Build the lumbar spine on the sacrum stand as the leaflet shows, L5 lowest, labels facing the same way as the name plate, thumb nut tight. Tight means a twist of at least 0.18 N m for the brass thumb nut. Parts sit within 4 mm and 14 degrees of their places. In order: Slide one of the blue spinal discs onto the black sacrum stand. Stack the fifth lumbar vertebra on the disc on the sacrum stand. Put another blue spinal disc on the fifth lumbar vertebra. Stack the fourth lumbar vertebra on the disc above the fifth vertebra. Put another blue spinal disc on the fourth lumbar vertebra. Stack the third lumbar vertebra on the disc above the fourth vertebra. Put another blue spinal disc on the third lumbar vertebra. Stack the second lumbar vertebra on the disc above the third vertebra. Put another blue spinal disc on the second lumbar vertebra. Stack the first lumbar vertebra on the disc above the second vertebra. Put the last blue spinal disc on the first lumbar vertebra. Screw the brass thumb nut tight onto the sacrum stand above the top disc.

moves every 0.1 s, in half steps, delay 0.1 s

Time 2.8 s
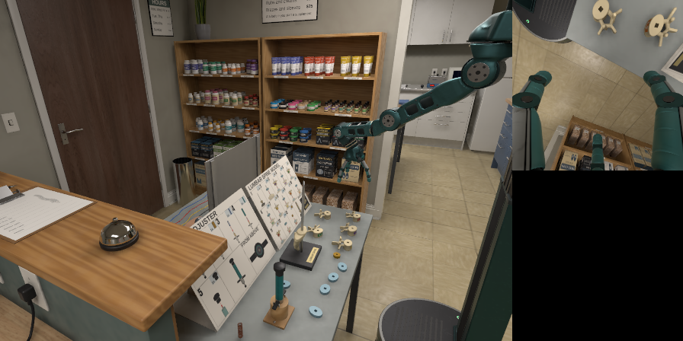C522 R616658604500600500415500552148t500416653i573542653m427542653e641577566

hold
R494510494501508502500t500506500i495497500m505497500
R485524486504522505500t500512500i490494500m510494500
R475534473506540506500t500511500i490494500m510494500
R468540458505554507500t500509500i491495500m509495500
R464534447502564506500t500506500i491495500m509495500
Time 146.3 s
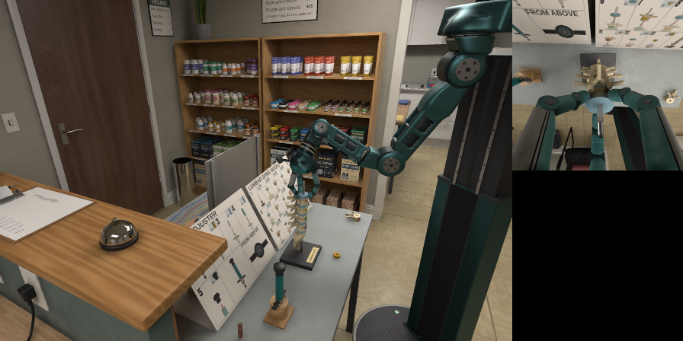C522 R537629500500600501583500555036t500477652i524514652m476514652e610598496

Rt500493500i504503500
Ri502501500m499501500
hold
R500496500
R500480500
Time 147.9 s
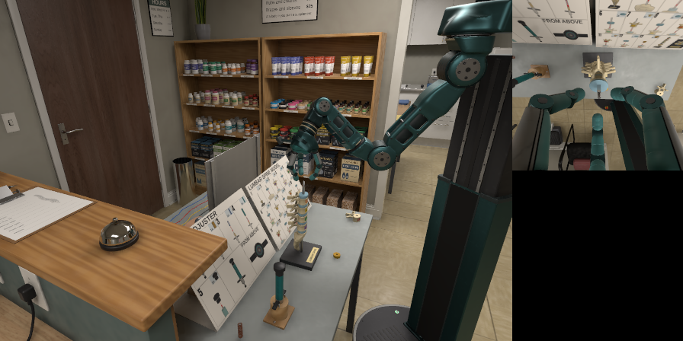C522 R537610500500600501583500555046t500469652i527516652m473516652e603593498

R513478536497508503500
R534486560499512503500
R555502578500514500500
R569524581499514498500
R573542574501512497500
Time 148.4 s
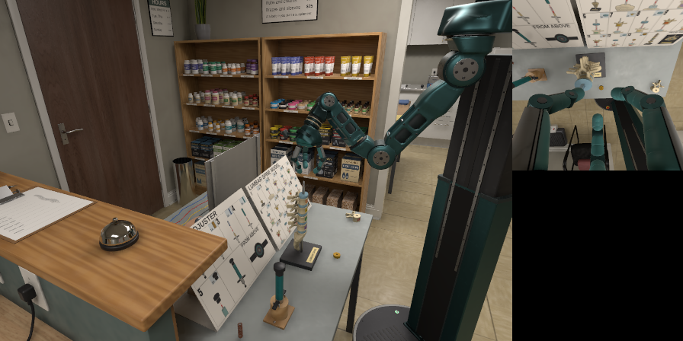C522 R545608513498600499588502548048t500468652i528516652m472516652e609595504

R575554567501510497500
R573560563501510497500
R572562559501510497500
R573566557502508499500
R573566557500508500500
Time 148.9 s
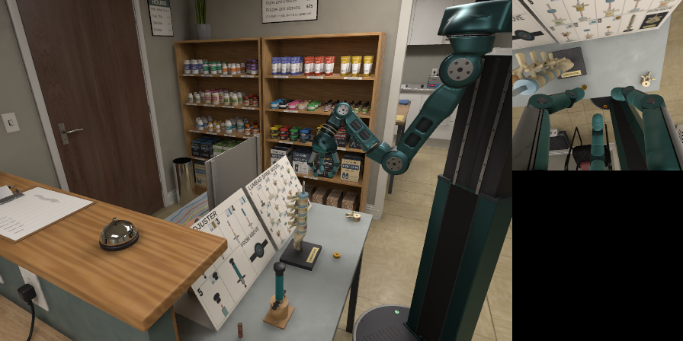C522 R564623530500600500592500539048t500468652i528516652m472516652e627603504

R573568555500508500500
R572570553501510497500
R571572551502510499500
R571572549502508499500
R573572548502508499500
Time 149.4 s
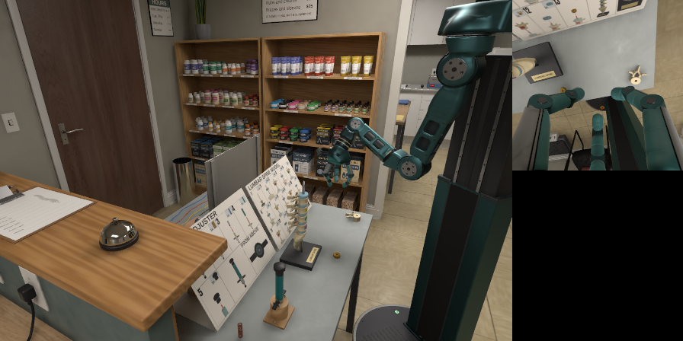C522 R583641544499600500595501532048t500468652i528516652m472516652e639606500

R573574548502508499500
R570576547500508500500
R567576544500508500500
R566578542502510499500
R563582541501508497500
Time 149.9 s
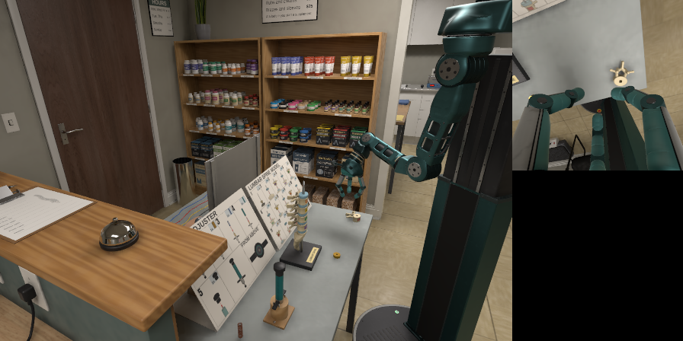C522 R600659555499600499597501526048t500468652i528516652m472516652e644607500

R558584537501508497500
R542578529502506499500
R528566518
R513546506
R504530501
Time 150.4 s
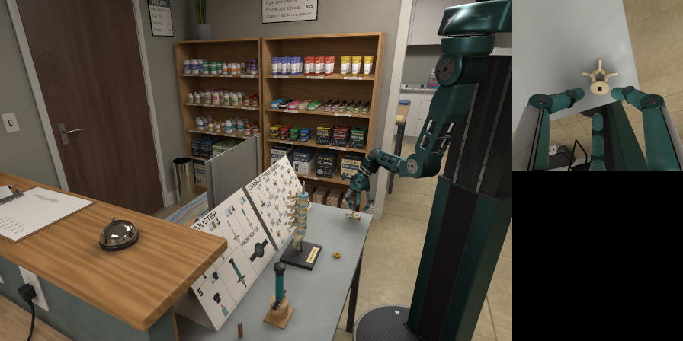C522 R613681564500600500598500520048t500468652i528516652m472516652e645606505

R499516498
hold
hold
hold
R500512500
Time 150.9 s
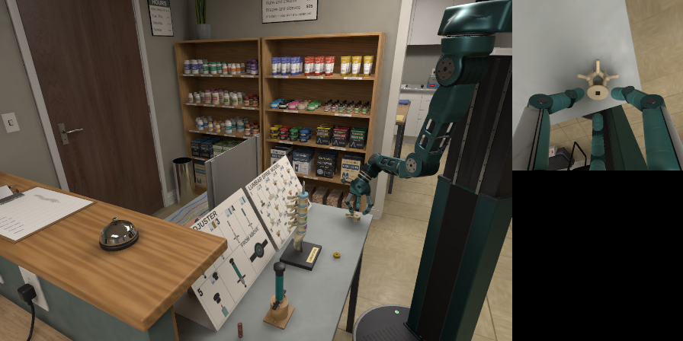C522 R613683563500600500598500520048t500468652i528516652m472516652e645605506

R500526500
R500534500
R499534503
R499530503
R500524500
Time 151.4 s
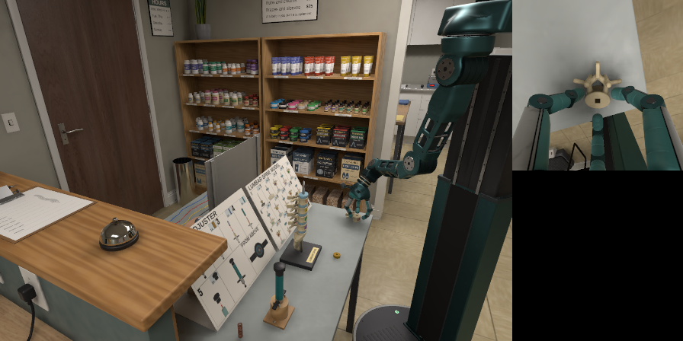C522 R613691564500600500598500520048t500468652i528516652m472516652e644604509

R500516500
R500510500
hold
R500502500
hold
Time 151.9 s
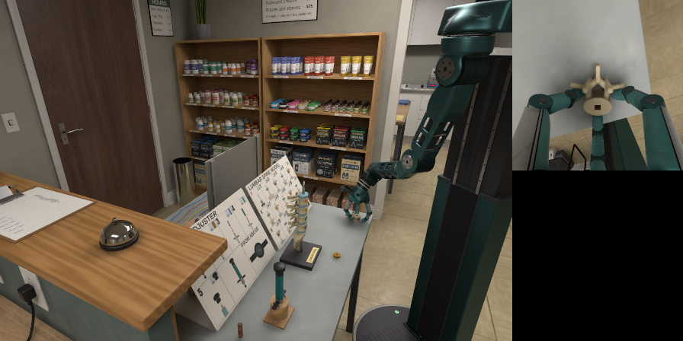C522 R613694564500600500598500520048t500468652i528516652m472516652e644604511

Rt500505500i496498500m504498500
hold
Rt500505500i496498500m504498500
Rt500505500i496498500m504498500
Rt500499500i500500501m504498500
Rt500499500i501500500m504498500
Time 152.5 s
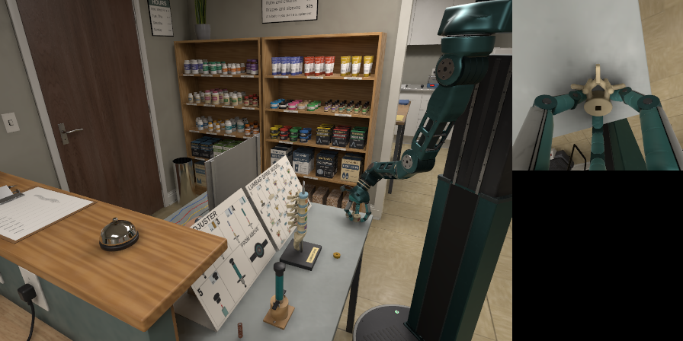C522 R613694564500600500598500520037t500473653i525514653m478513652e644604511

Rm504498500
Rm504498500
Rm504498500
Rt500501500i499499500m501500500
Rt500505499i494496498m505497498
Rt500507498i491495497m507496496
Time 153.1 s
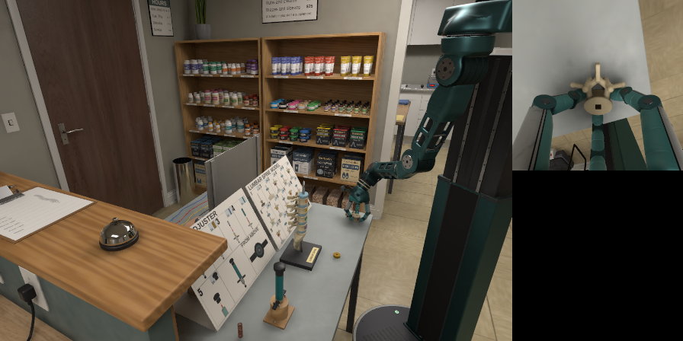C522 R613694564500600500598500520036t500472653i526515653m482511653e644604511

Rt500508497i490494496m509495495
Rt500508497i489494496m510494495
Rt500509497i488493495m511494495
hold
hold
R500492500t500509496i487493494m512493494
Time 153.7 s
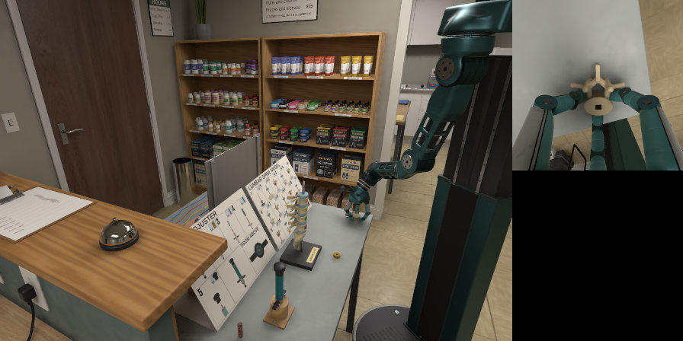C522 R613694564500600500598500520032t500474652i524514652m483510652e644604511

R499482498t500510496
R499460498i487493494
R497438497i486493494
R486416490500498500500m513493494
R473408478500496500500t500512495i485492493m514492492
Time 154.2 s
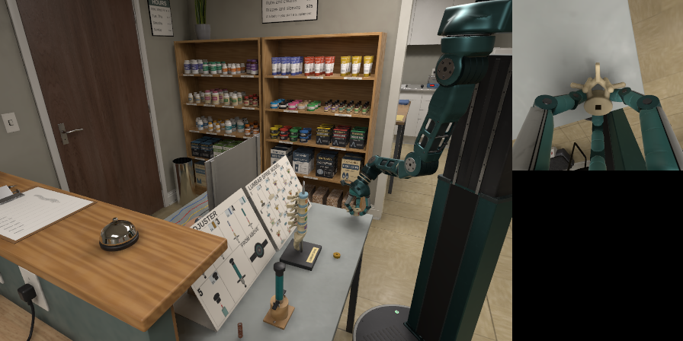C522 R613684563500600500598500520032t500474652i524514652m483510652e645605507

R460406470500496500500i484491493m515491492
R452408466500494500500
R447412464498492501500
R445414460497492499500
R443416459497492499500
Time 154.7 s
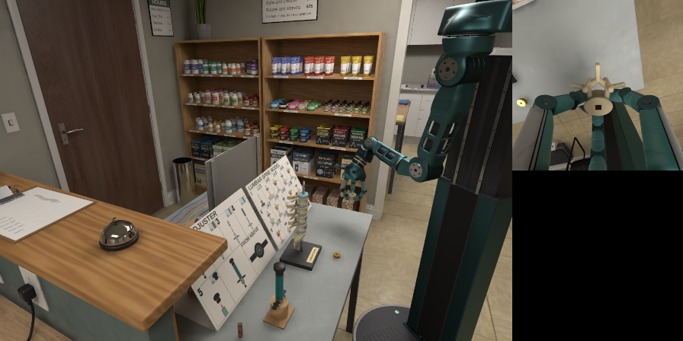C522 R600658554500600501597500526032t500475652i524514652m483510651e644607499

R440420458498492501500
R440422456498492501500
R439424454500492500500
R438426452500492500500
R436426453498490501500
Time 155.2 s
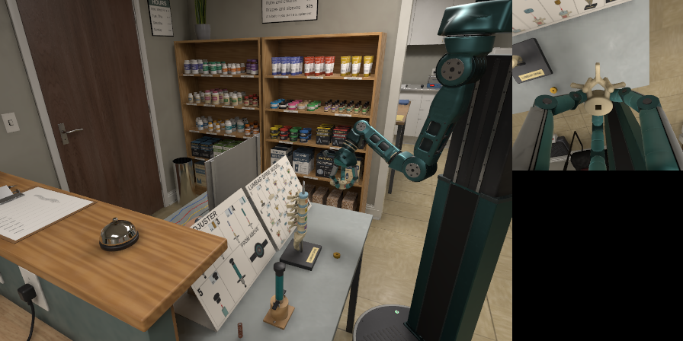C522 R586639544501600501595499532032t500475652i524514652m483510651e640606500

R436428451498490501500
R435430449498492501500
R434432447498492501500i483492493
R434434445501490502500i483492493
R433436443500490500500i483492493
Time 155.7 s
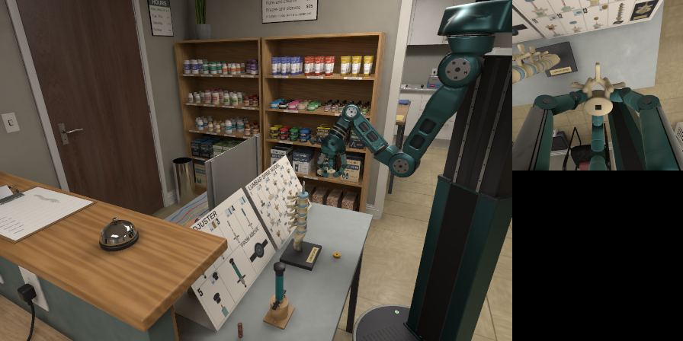C522 R569621531500600500592500540032t500475652i524514652m483510651e628603504

R432440441498492501500i483492493
R429446438498492501500i483492493m514492493
R430454434498490501500i483492493
R428466428499488503500i483492493
R431480425501488502500i483492493
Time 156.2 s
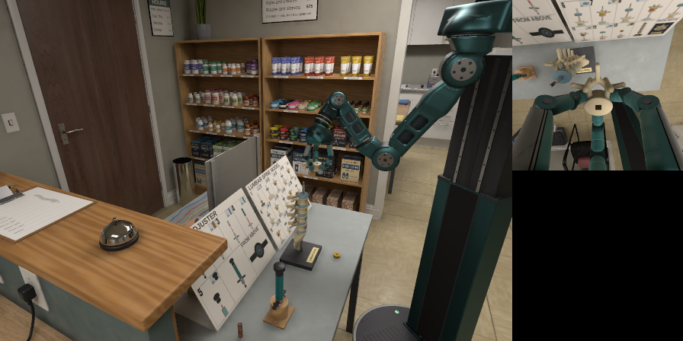C522 R549607513500600500588500548032t500475652i524514652m483510652e608595503

R442498432500490500500i483492493
R457512445500492500500i483492493
R475518464i483492493
R486514479499498503500i483492493
R495508491499498503500i483493493
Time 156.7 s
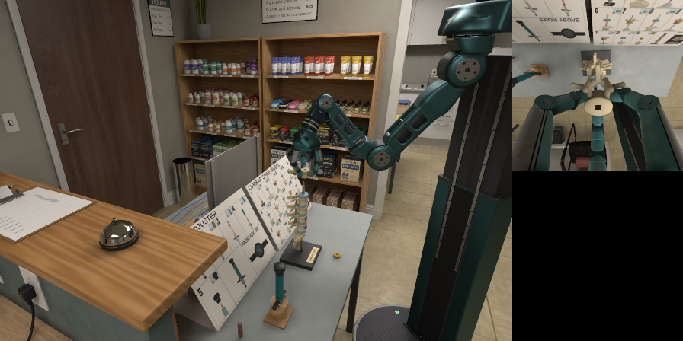C522 R538609500500600500585500553032t500475652i524514652m483510652e603593498

Ri483493493
Ri483493493
Ri483493493
Ri483493493
R498502501i483493493
R498506501i483493493
R498506501i483493493
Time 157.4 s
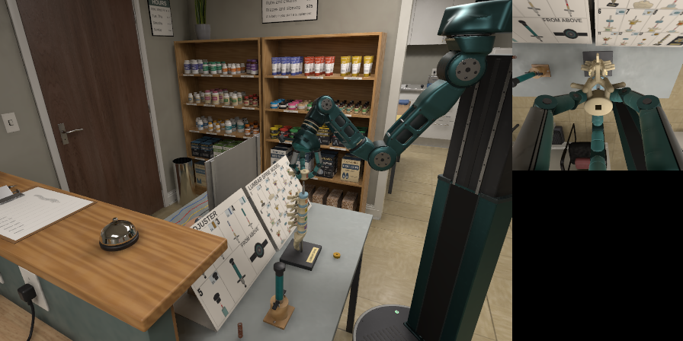C522 R538609500500600500584500554032t500475652i524514652m483510652e603593498

R500506500i483493493
R500508500i483493493
R500510500i483493493
R500510500500502500500i482493493
R502510499i482493493
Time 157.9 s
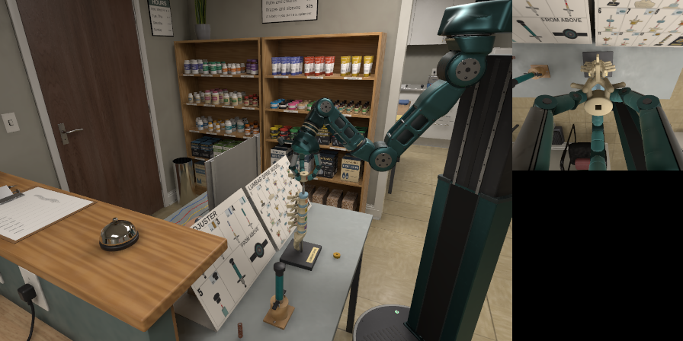C522 R538611500500600500584500554032t500475652i524514652m483510652e604594497

R502510499i482493493
R500510500i482493493
Ri482493493
R500502500i482493493
Ri482493493
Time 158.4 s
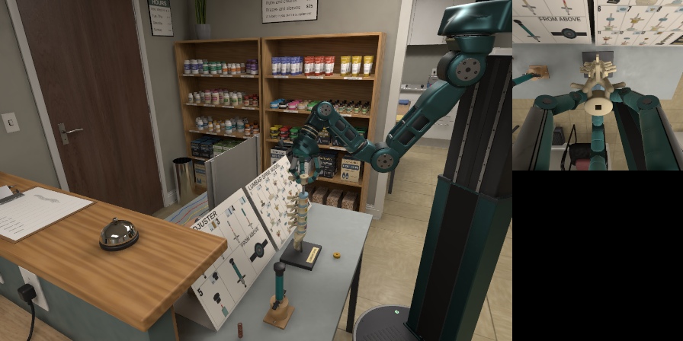C522 R538614500500600500585500553032t500475652i524514652m483510652e605595497

Ri482493493
R500500500i482494493
R500508500i482494493
R500516500i482494493
R500522500i482494493
R500524500i482494493
R502530499i482494493
